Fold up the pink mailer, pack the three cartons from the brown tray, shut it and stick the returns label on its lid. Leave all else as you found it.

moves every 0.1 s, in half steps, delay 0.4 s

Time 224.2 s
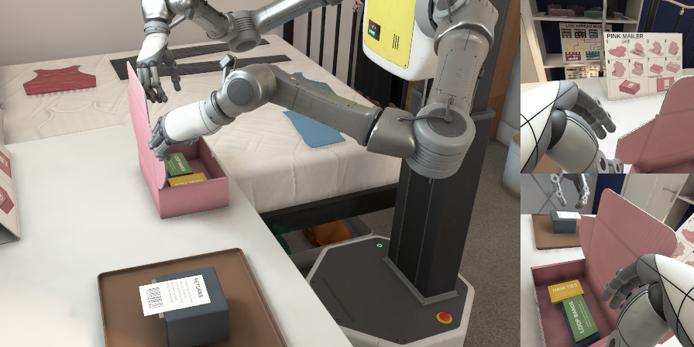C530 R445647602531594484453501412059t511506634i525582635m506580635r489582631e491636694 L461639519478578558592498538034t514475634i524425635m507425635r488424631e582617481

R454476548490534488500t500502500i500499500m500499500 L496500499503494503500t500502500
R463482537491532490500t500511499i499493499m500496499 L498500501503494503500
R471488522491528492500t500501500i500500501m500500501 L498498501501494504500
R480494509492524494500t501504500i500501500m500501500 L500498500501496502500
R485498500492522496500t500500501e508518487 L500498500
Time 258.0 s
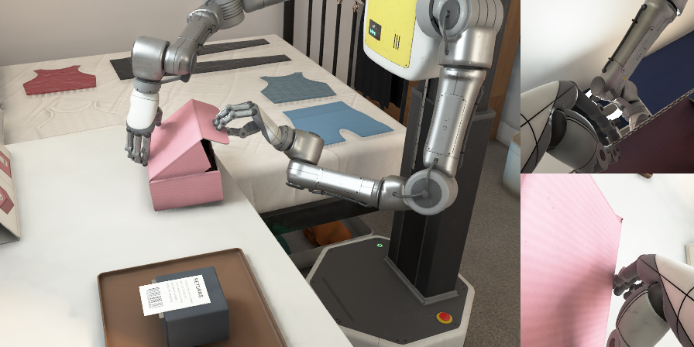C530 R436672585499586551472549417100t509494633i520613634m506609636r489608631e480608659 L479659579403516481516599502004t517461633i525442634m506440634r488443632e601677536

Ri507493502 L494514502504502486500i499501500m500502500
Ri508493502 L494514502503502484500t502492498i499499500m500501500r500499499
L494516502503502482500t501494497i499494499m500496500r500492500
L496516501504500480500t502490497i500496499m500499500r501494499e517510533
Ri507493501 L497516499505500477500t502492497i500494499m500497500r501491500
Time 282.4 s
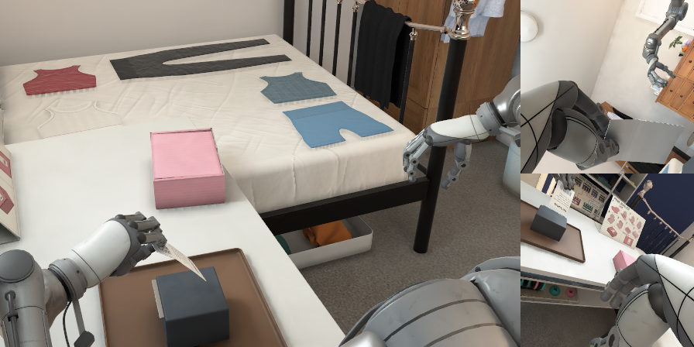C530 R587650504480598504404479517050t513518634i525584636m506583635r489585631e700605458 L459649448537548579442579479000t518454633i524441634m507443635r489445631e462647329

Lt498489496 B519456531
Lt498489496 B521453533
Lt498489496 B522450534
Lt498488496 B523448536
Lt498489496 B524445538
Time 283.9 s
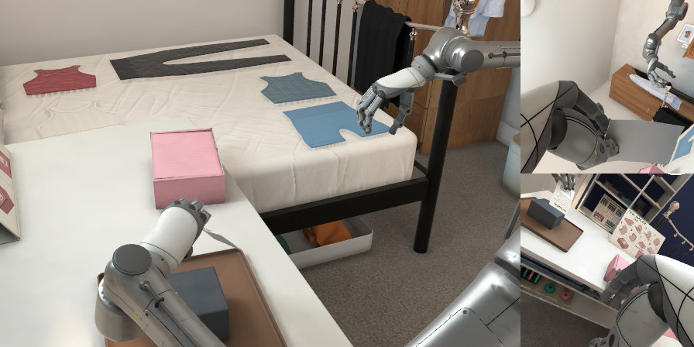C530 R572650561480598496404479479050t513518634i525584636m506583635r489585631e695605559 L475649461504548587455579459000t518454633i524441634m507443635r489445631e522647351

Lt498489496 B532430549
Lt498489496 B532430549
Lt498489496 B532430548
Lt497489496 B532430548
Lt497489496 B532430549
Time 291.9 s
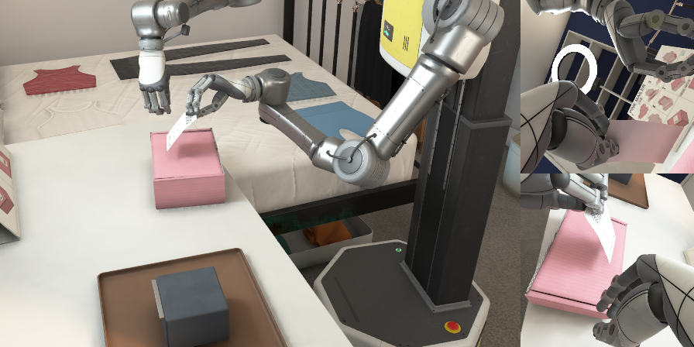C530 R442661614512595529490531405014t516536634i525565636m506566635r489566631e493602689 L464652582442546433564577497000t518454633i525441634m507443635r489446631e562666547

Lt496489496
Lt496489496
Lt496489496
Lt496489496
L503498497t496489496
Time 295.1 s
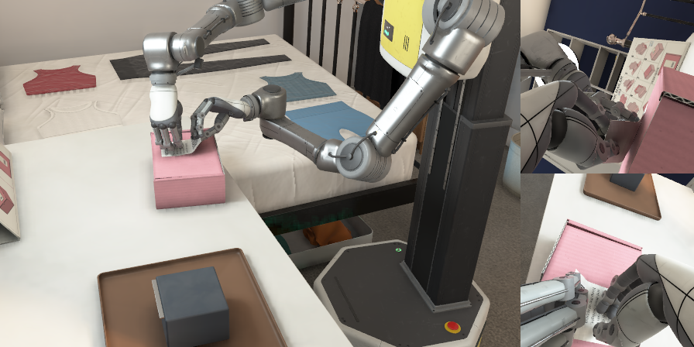C530 R452673587512595529490530405012t516535634i525562634m506564635r489566631e494609669 L465671588451551429574567498000t518454634i525442634m507443635r489446631e566669557

L501490502t500498500
Ri500509503 L503492501t500499499i500498500m500498500r500498500
Ri501510503 L509494503t500503499i500495500m500494500r500494500e497498497
Ri501510503 L518496505t499509499i500490501m500490501r500492499
Ri501511503m500502500 L520496504t498510499i500490501m500490500r500488500
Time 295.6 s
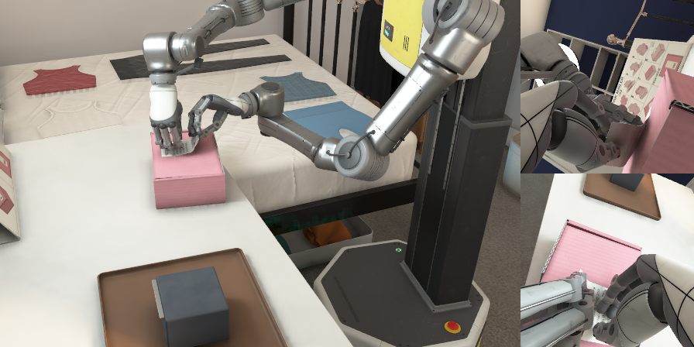C530 R452673587512595529490530405012t516535634i525562634m507565635r489566631e494609670 L464669588451551429574567498000t517458634i525441634m507442635r489445631e565669557

L518498503t499509499r500490500
Ri501509502 L513500502t499506499i500498500
L511500501i500501500
L511498501
Ri501507501 L511496503t500502501
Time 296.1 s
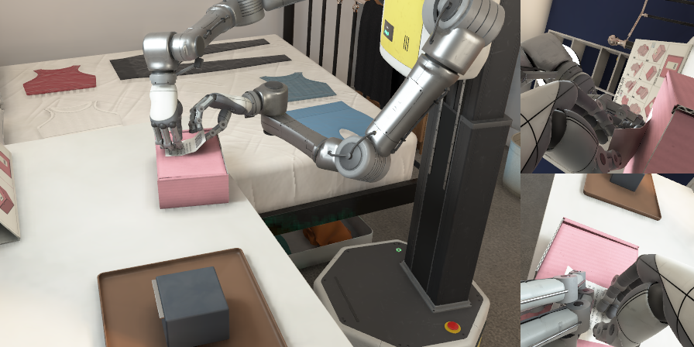C530 R452673587512595529490530405014t516535634i525566636m507565635r489566631e494609670 L467668589451551429574567498021t516468634i525430635m507432635r489434631e565669557

L514496504
Ri501506501m500501501 L518498503
L524498503t500502501
L529498506t500501501
R497506503m499502501 L538498507t500498500
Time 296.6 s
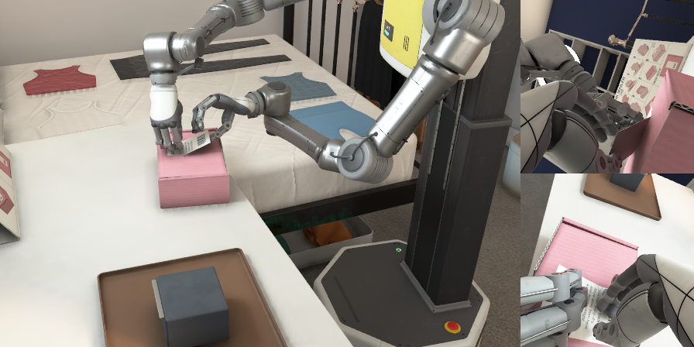C530 R452673587512595529490530405015t516536634i525567636m507566635r489566631e494609670 L469669589451551429574568498023t515470633i525430635m507430635r489430631e567670557

R492506500i500505502 L545498505
R485506500 L561486487t500498500e531514478
R483506499 L575470466i500499500m500499500r500499500e539514456
R494506502 L574460443502500499500e545512442
R509506503i500506501m501502501 L565456427502502499500t500502500i500498500m500498500r500498500e545508431
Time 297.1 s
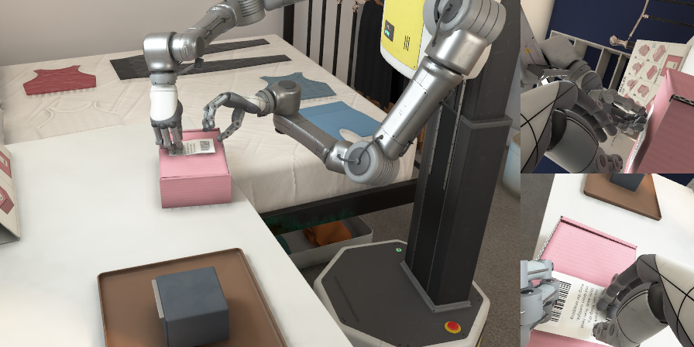C530 R452673587512595529490530405014t516535634i526567635m506565635r489566631e494609669 L476668590451551430574567498024t515470634i525431635m507430635r489430631e571672557

R525506507 L551454415508510500500t499505500i500495500m500495500r500495500e548500412
R535506510 L541454410518520498500t500502500i500498500m500499500r500499500e554490393
R541506510 L535458411522526497500t499503500i500496500m500497500r500497500e556480386
R545506509m500502502 L528462422522526497500t500501500i500499500m500499500r500499500e554472391
R552508511 L519474448516520497500t499505500i500495501m500495501r500495500
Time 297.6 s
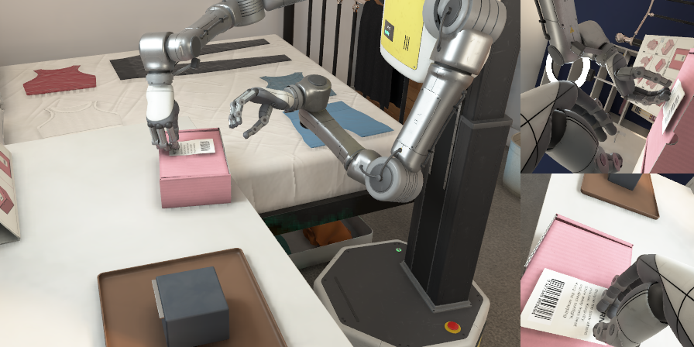C530 R450673587512595529490530405014t516535634i524566636m506565635r489566631e494609668 L494660578449553432574567497025t515470634i525429635m507428635r489428631e582676544

R559508513i501504501m500502501 L511486474508512498500t499507499i500493500m500493500r500493500
R559508515 L503494491t498510500i500490500m500490500r500490500
R553508515i502504501 L501496497501500502500t498510500i500490500m500490500r500489500
R539506511 Lm500493500
R528502508
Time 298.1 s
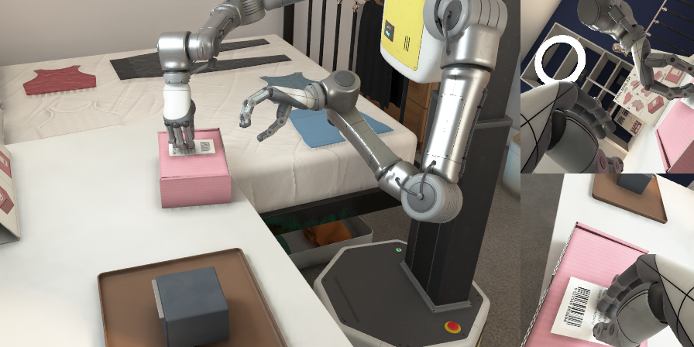C530 R461673589511595529490530405014t516535634i524566635m506565636r489566631e494610676 L500651560439565455575565493036t514475634i525423636m507423635r489423631e596671517

R516484505i501503501 Lr500499500
R511462507t500499500i500503501m501504501r500501500e493474504
R504446534t499495500i499503500m500505500r500505500
R500442567t500499500i499497499m500499499r500501500
R500448592t499497500i499500499m500501499r500503500
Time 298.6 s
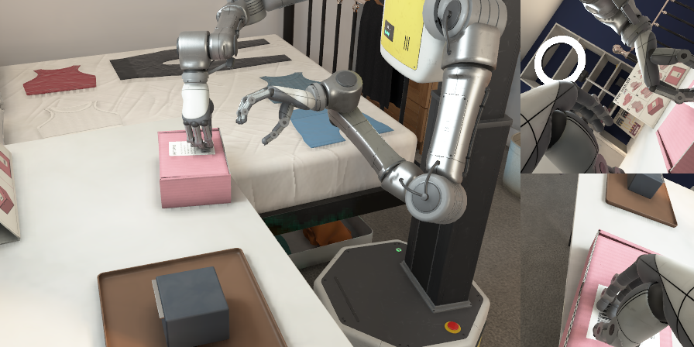C530 R471673591511595529490530405016t516535634i526568636m506566636r489566631e495613683 L501651559439565456575566493058t513486634i525412636m507412635r489411631e597670515

R499452603t500499500i500499499m500499499r500501500
R500458605t499496500i500504500m500504500r500505500
R500462607t500499500i500501500m500501500r500501500
R503468608t499497500i500503500m500504500r500503500
R504476606t499494500i500505500m500506500r500505500
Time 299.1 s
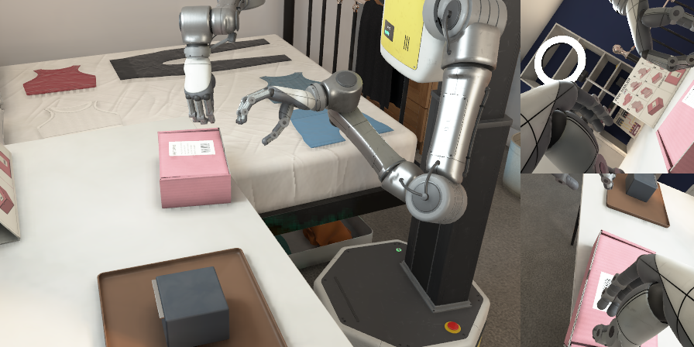C530 R471661606511595529490530405021t516532634i525569636m507569636r489569631e495605695 L501651559439565456575566493059t512487634i525412636m507412635r489411631e598670515

R503486570t499491500i500509500m500509500r500509500 L503498501
R501494529t498489500i500511500m500510500r500511500
Rt498489500i500511500m500511500r500511500
Rt499491500i500508500m500508500r500508500
Ri500505500r500505500
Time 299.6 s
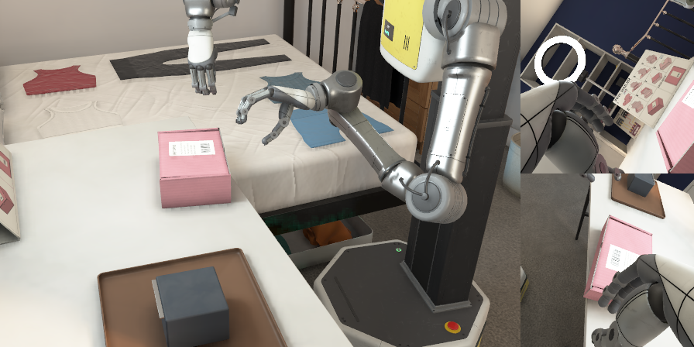C530 R471653633511595529490530405032t515527634i525575636m507575635r489575631e502598720 L500651559439565456575566493059t512487634i525412636m507412635r489411631e598669515

hold
hold
hold
hold
hold
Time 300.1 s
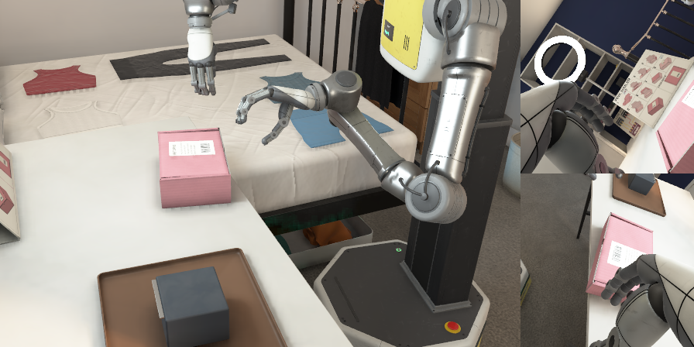C530 R471652634512595529490530405058t512513634i525588636m507588636r489589631e503597723 L500651559439565455575566493059t512487634i525412636m507412635r489411631e597670515

hold
hold
hold
hold
hold
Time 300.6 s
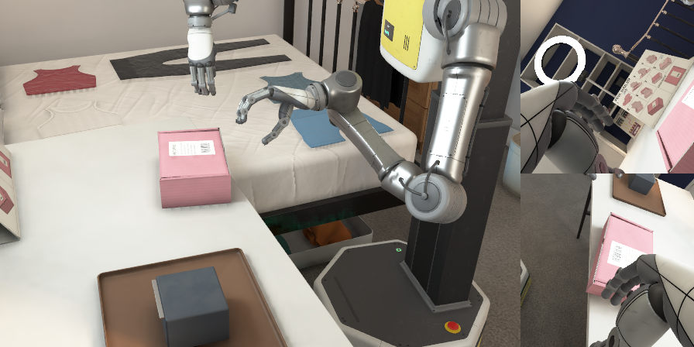C530 R471652634512595529490531405059t512513634i525589636m507588636r489589631e503597722 L500651559439565455575566493059t512487634i525412636m507412635r489411631e597670515

hold
hold
hold
hold
hold
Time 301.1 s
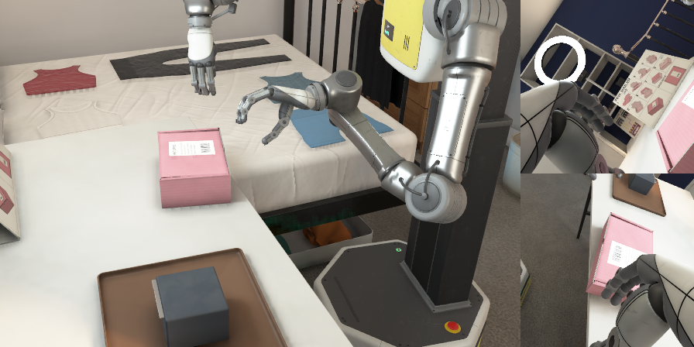C530 R471652634512595529490531405059t512513634i525589636m507588636r489589631e503597722 L500651559439565455575566493059t512487634i525412636m507412635r489411631e597670515

done
